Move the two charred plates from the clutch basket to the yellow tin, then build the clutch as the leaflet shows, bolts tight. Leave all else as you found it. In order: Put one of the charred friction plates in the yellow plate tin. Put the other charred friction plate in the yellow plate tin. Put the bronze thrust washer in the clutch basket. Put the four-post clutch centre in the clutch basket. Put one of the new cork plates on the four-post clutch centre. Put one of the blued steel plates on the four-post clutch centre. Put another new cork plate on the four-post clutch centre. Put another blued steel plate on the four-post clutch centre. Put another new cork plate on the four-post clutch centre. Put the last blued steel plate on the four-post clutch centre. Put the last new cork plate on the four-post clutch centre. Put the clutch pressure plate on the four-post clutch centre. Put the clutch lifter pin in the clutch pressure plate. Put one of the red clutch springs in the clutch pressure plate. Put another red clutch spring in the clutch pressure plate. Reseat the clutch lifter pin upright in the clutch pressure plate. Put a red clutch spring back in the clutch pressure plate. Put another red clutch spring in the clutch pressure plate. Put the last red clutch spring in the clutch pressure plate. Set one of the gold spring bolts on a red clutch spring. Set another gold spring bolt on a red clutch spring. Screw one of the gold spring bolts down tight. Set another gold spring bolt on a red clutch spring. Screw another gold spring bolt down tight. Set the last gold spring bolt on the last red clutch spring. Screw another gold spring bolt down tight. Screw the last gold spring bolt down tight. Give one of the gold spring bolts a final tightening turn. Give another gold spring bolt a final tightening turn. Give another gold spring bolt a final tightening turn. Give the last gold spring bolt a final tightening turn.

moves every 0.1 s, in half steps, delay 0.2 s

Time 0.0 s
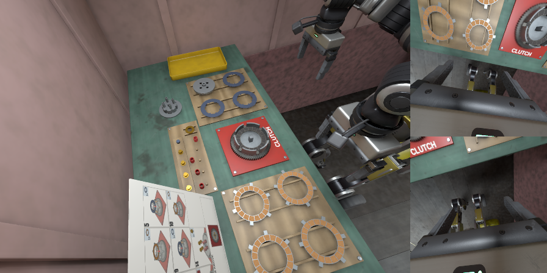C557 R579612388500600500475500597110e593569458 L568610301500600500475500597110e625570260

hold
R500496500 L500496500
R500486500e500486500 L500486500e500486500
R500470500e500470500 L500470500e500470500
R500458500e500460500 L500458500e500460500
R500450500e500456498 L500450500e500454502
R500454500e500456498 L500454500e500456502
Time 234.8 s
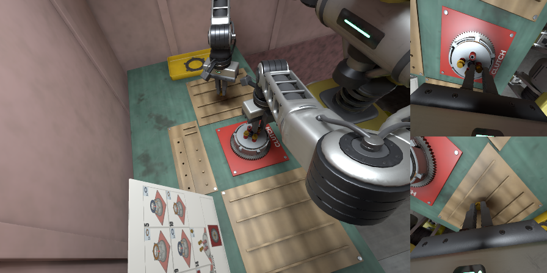C557 R503629382500600501407500537011e512556450 L531629338500600500590500544018e536554269

L500500500500390500500
L500500500500390500500
L500500500500390500500
L500500500500390500500
L500502500500390500500
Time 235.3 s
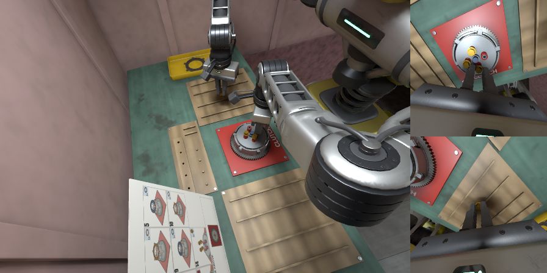C557 R503629382500600501407500537011e512556450 L531629338500600500510500599018e536555268

L500502500500390500500
L500500500500390500500e501502498
L500498500500390500500
L500500500500390500500
L500500500500388500500
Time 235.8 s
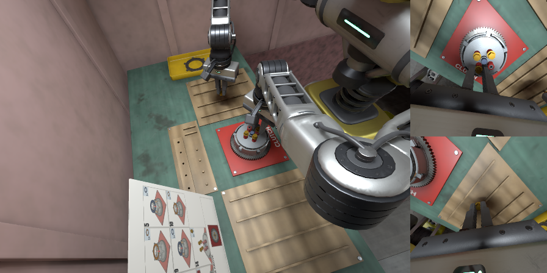C557 R503629382500600501407500537011e512556450 L531629338500600500420500560018e536556268

L500500500500390500500
L500500500500390500500
L500500500500390500500e500504500
L500500500500390500500
L502500501500390500500
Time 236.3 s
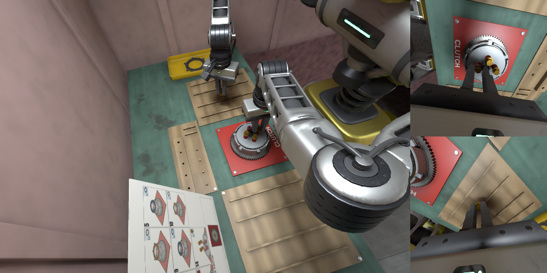C557 R503629382500600501407500537011e512556450 L531629338500600500408500461018e537559267

L502500501500390500500
L500500500500390500500
L498500499500390500500
L500500500500390500500e501504498
L500500500498390499500
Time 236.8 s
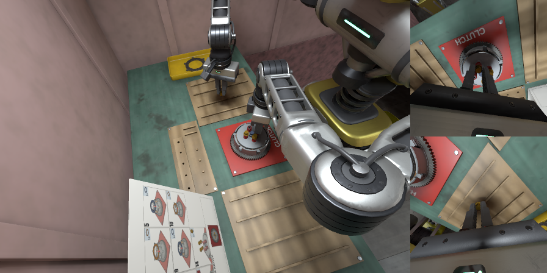C557 R503629382500600501407500537011e512556450 L531629338500600501487501401018e537562267

L500500500498392499500
L500500500500406500500
L500500500500428500500
L500500500500460500500
L500500500500486500500
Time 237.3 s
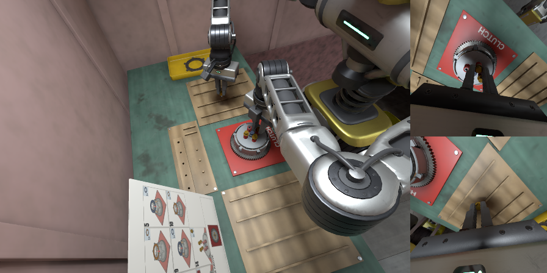C557 R503629382500600501407500537011e512556451 L531629338500600500569500428018e537564266

hold
L500500500500500500482
hold
hold
hold
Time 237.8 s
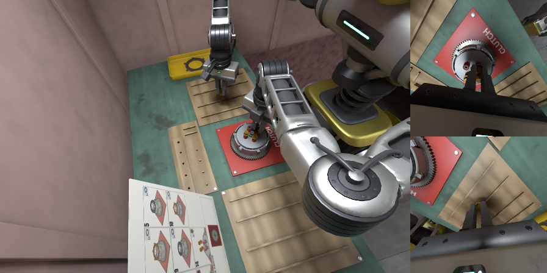C557 R503629382500600501407500537011e512556451 L531629338500600500574500433011e537564266

L500502500500508500500
L500502500500546500500
L500502500500586500500
L500502500500602500500
L500502500500606500500e498482499
L500502500500608500500
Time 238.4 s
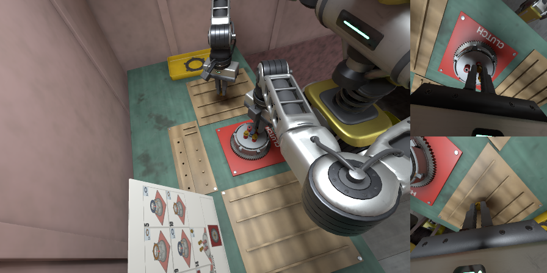C557 R503629382500600501407500537011e512556451 L531629338500600500530500405011e537563267

L501502498500608500500
L501502498500606500500
L501502498500606500500
L501502498500608500500
L501502498500608500500e498488501
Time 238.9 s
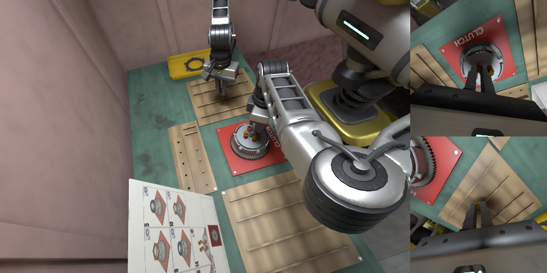C557 R503629382500600501407500537011e512556451 L531629338500600500443500418011e537560267

L501502498500606500500
L501502498500606500500
L501502498500608500500
L499502498500608500500
L499502498500606500500
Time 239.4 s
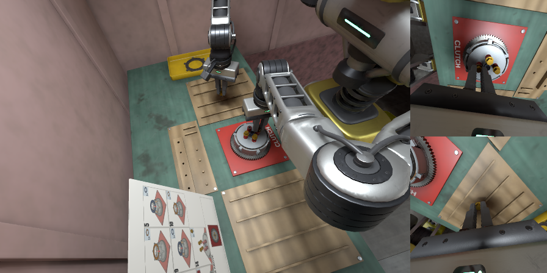C557 R503629382500600500407500537011e512556450 L531629338500600500400500504011e536558268

L499502498500606500500
L498502499500606500500e498488506
L498502499500608500500
L498502499499608502500
L498502499499606502500
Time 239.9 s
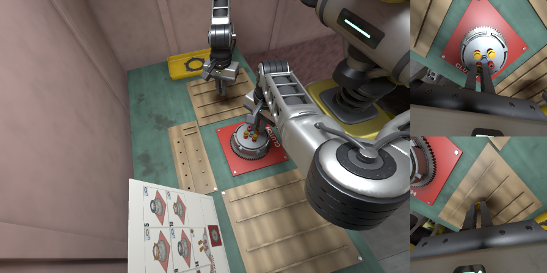C557 R503629382500600501407499537011e512556451 L531629338501600500459500591011e536555268

L498502499500606500500
L498502499500608500500e499488504
L498502499500608500500
L498502499500606500500
L498502499500606500500
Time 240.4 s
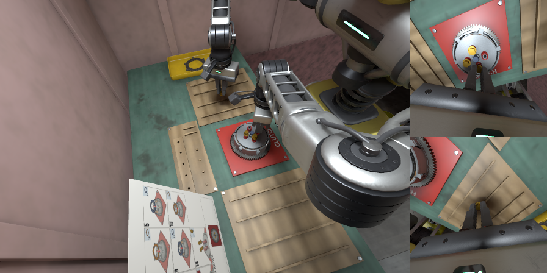C557 R503629382500600501407500537011e512556450 L531629338500600500547500588011e536553269

L498502501500600500500
L498502501500562500500
L498502501502522501500
hold
hold
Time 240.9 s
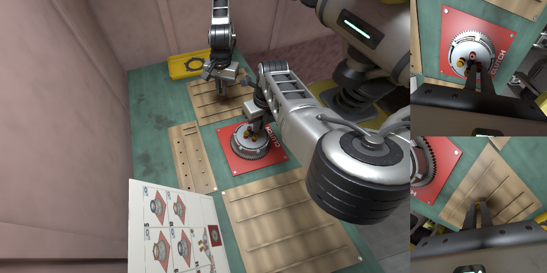C557 R503629382500600501407500537011e512556450 L531629337500600500595500530011e536553269

L499502502500500500510
L499502502500500500507
hold
L500500500
L500498500500492500500
